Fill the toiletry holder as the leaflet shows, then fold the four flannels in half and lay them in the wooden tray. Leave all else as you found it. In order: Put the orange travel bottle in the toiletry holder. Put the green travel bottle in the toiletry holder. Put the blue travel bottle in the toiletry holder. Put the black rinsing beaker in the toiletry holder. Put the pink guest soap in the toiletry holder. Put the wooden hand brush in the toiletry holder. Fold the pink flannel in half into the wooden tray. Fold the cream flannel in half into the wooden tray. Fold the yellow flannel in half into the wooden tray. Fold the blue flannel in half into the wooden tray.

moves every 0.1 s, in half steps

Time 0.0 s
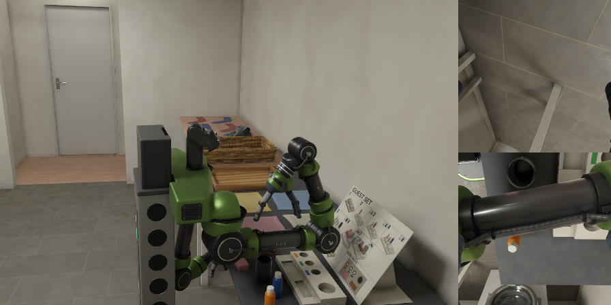C516 R545638553500600500596500528126t500425646i512574647m488574647e587663568 L502788704522588543408533480126t500575645i512426647m488426647e450742619

R498500499
B496499500
B487497500
L497498498 B473494500
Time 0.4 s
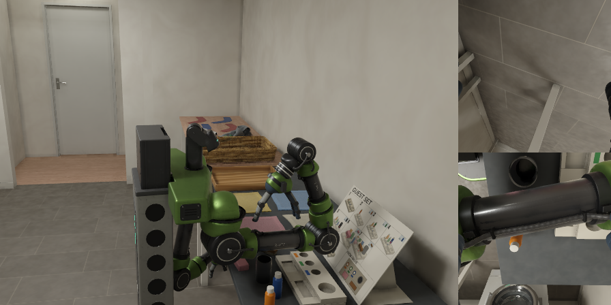C516 R544638553499600500596501528126t500425646i512574647m488574647e585663567 L501789704522588542408533479126t500575645i512426647m488426647e449742618

B459491500
B448488501
B441486501
L500498500 B437485501
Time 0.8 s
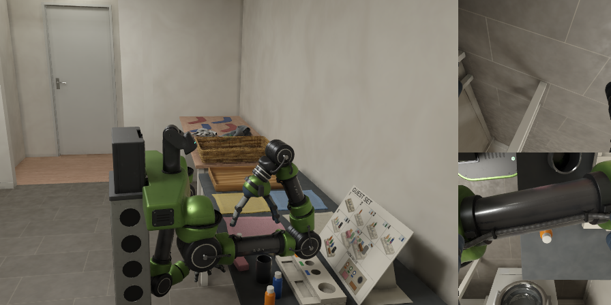C516 R522638541500600500596500528126t500425646i512574647m488574647e568663558 L480788692522588543408533479126t500575645i512426647m488426647e431742608

B437486500
B440486500
B445488501
B454489501
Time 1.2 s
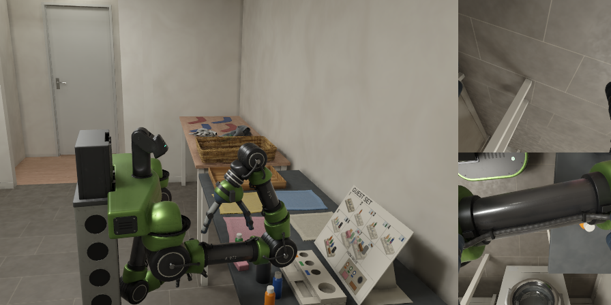C516 R503638530500600500596500528126t500425646i512574647m488574647e546663545 L460788681522588543408533479126t500575645i512426647m488426647e409742596

B465492500
B479495500
hold
hold
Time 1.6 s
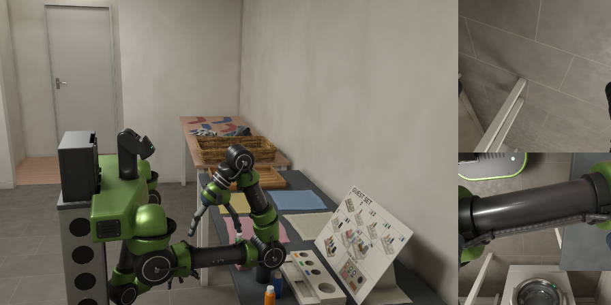C516 R494638525500600500596500528126t500425646i512574647m488574647e536663540 L451788676522588543408534479126t500575645i512426647m488426647e399742591

hold
hold
hold
hold
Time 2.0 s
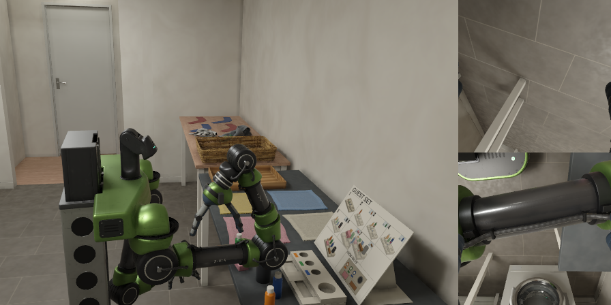C516 R494638525500600500596500528126t500425646i512574647m488574647e537663540 L452788676522588543408533479126t500575645i512426647m488426647e400742591

hold
hold
hold
R498494499 L498494499
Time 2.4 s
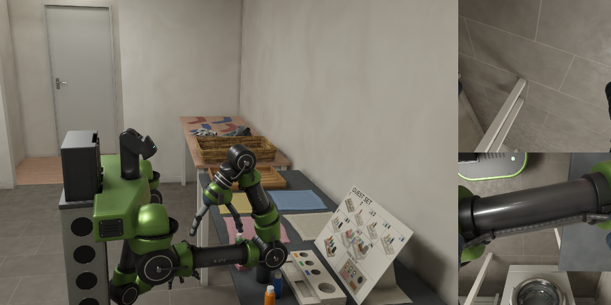C516 R494638525500600500596501528126t500425646i512574647m488574647e537663540 L452788676522588543408533479126t500575645i512426647m488426647e400742591

R497488498e500490500 L498488499e500490500
R498480499e500482500 L498480499e500480500
R498472499e500474500 L500472500e500470500
R498464499e500466500 L500464500e502462501
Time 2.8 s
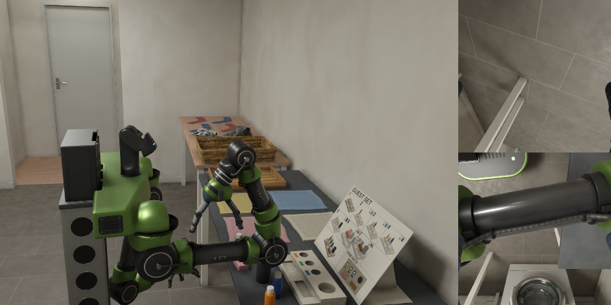C516 R494634525500600500596500528126t500425646i512574647m488574647e537661540 L451785676522588543408533479126t500575645i512426647m488426647e400740591

R498456499e500458500 L500456500e502456501
R498448499e500450500 L498448499e502450501
R498442499e500442500 L498440499e502448501
R497434498e502436501 L498434499e502448501
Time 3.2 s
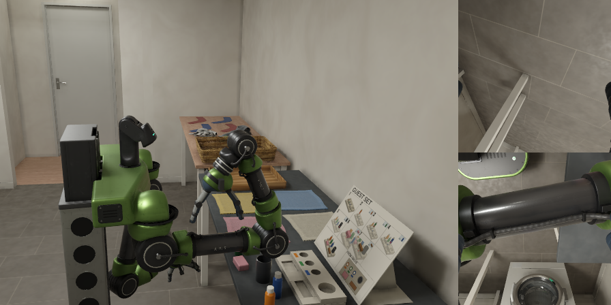C516 R494626525500600500596500528126t500425646i512574647m488574647e537652540 L451776676522588543408533479126t500575645i512426647m488426647e400732591

R497438498e500440500 L500438500e502448501
R497442498e500442500 L500442500e502448501
R498448499e500448500 L500446500e502448501
R498448499e500450500 L498446499e500448500
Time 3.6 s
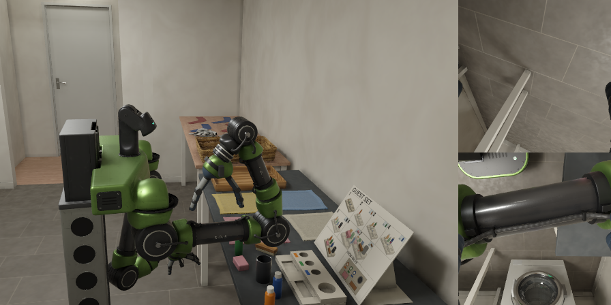C516 R494616525500600500596500528126t500425646i512574647m488574647e537642540 L452766676522588543408533479126t500575645i512426647m488426647e400723591

R498446499e500448500 L498446499e500448500
R498448499e500450500 L498448499e500448500
R497448501e500450500 L498448499e502448501
R497450501e500452500 L500450500e502448501
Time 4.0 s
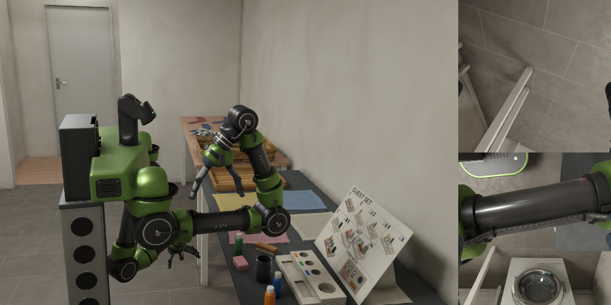C516 R494608525500600500596501528126t500425646i512574647m488574647e537633540 L451758676522588543408533479126t500575645i512426647m488426647e400714591

R498446499e500448500 L500446500e502448501
R498446499e500448500 L500446500e502448501
R498448499e500448500 L498446499e500448500
R498450499e500450500 L498448499e500448500
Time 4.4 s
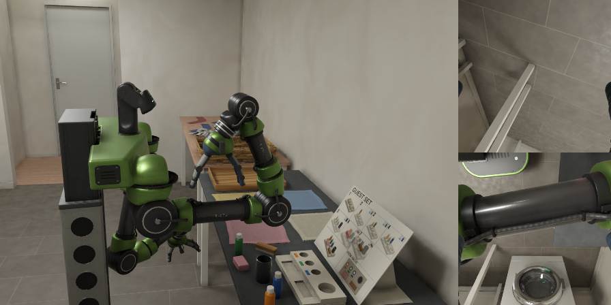C516 R494598525500600500596500528126t500425646i512574647m488574647e537624540 L452748676522588543408533479126t500575645i512426647m488426647e400706591

R497450498e500452500 L498450499e500448500
R497448498e500450500 L498450499e500448500
R497448498e500450500 L498450499e500448500
R498444499e500446500 L498444499e502448501
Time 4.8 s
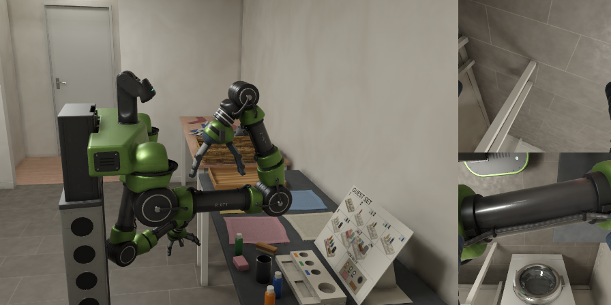C516 R494591525500600500596500528126t500425646i512574647m488574647e537616540 L452741676522588543408533479126t500575645i512426647m488426647e400697591

R498444499e500446500 L500444500e502448501
R498446499e500448500 L500444500e502448501
R498448499e500450500 L500448500e502448501
R498450499e500452500 L498448499e500448500
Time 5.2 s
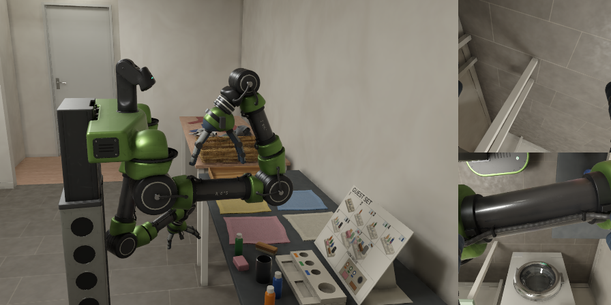C516 R494581525500600500596500528126t500425646i512574647m488574647e537607540 L452732676522588543408533479126t500575645i512426647m488426647e400688591

R498450499e500452500 L497450501e500448500
R497446498e500448500 L497446501e500448500
R497446498e500448500 L498448499e502448501
R497444498e500446500 L498444499e501448503
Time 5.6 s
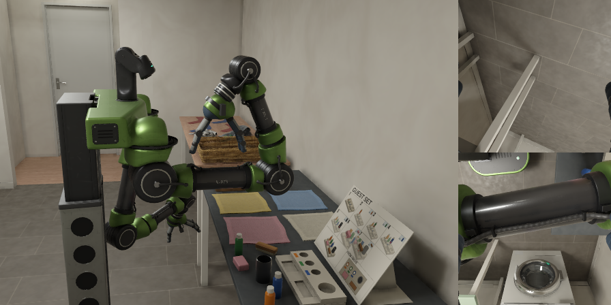C516 R494572525500600500596500528126t500425646i512574647m488574647e537598540 L452722676522588543408533479126t500575645i512426647m488426647e400679591

R498448499e500450500 L498448499e500448500
R498448499e500450500 L498446499e500448500
R498448499e500450500 L498448499e502448501
R498446499e500448500 L498446499e501448503
